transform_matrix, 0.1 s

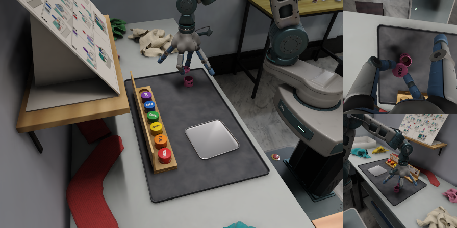R 450 -300 81, 0 -1 -100, 64 76 0, 32, tips 0 -25 157, 112 0 148, 0 26 158, -111 0 148. Base. Camera 746 526 650, -20 -70 -69, -96 28 -1
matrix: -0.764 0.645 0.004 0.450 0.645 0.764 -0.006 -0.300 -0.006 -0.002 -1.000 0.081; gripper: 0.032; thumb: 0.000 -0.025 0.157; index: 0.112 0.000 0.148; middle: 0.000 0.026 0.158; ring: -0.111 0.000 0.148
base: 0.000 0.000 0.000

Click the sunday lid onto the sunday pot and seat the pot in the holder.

matrix: -0.765 0.644 -0.002 0.440 0.644 0.765 -0.001 -0.285 0.001 -0.002 -1.000 0.077; gripper: 0.017; thumb: 0.000 -0.003 0.144; index: 0.108 0.000 0.151; middle: 0.000 -0.011 0.135; ring: -0.108 0.000 0.151
